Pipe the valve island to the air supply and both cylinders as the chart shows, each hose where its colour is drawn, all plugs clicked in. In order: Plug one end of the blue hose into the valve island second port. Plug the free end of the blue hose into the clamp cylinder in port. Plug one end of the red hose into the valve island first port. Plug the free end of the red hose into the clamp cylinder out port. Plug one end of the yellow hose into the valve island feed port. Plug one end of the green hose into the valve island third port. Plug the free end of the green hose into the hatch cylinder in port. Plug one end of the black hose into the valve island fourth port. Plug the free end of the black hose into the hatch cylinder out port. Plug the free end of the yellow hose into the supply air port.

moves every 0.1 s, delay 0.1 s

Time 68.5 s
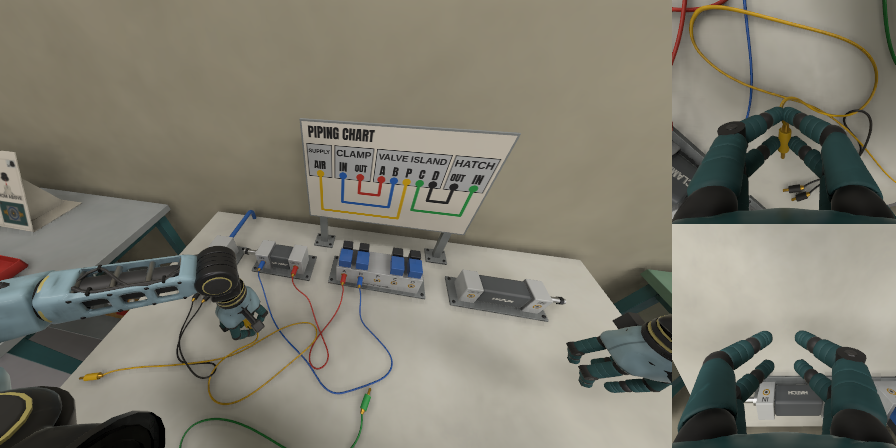C544 R614621276500600500402500519023t519481631i519519631m481519631r481481631e622557200 L448641307500600499432499427000t519504630i519494631m481489630r481512630e379567272 E511543

L570502508501523500500
L570502506501523499500
L570502505501523499500
L569503505500523499500
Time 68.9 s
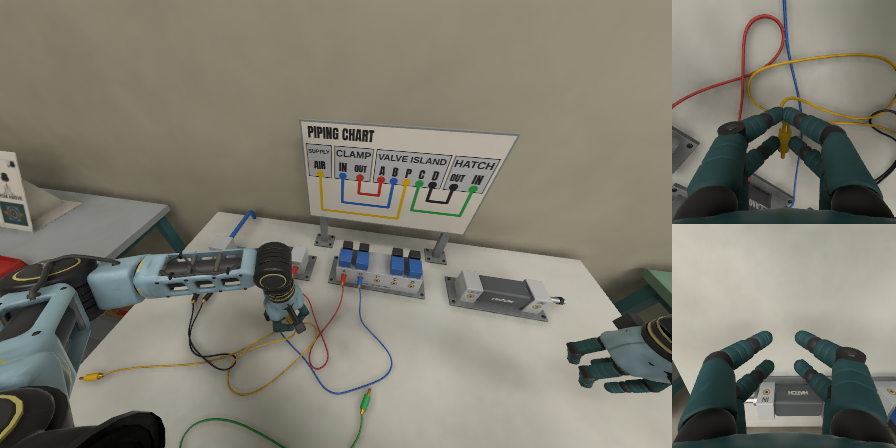C544 R614621276500600500402500519023t519481631i519519631m481519631r481481631e622557200 L471642310499600499415499448000t519504630i519494631m481489630r481512630e395578291 E511543

L569503505500523499500e563512532
L569503506501523499500
L568503506501523499500
L568503507501523499500
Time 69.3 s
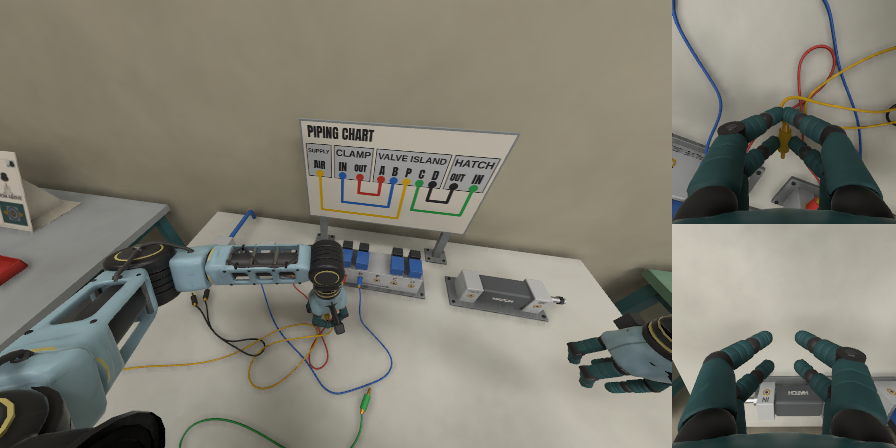C544 R614621276500600500402500519023t519481631i519519631m481519631r481481631e621557200 L495643312499600499404499473000t519504630i519494631m481489630r481512630e417583302 E511543

L567503509501522498500
L561504516501520498500
L553505523501516498500
L536506529501510499500
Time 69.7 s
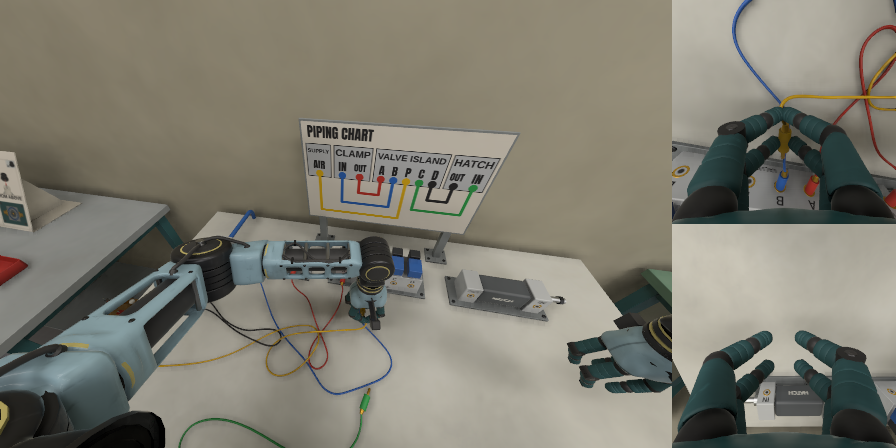C544 R613621276500600500402500519023t519481631i519519631m481519631r481481631e621557200 L518645316499600499400499498000t519504630i519494631m481489630r481512630e440584306 E511543

L520506530501506499500
L507504523
L501502514
hold
